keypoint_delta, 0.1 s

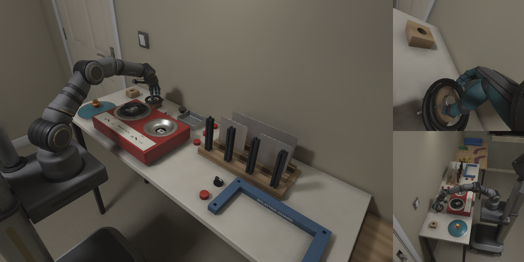R -220 611 1228, 0 100 0, 21 0 98, 59, tips 12 3 105, 18 74 105, 3 74 106. Base. Camera 1543, 1 56 83, 100 -2 0

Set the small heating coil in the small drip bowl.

R500499500504499517497499483t502534495i499480498m500490498 B500500500
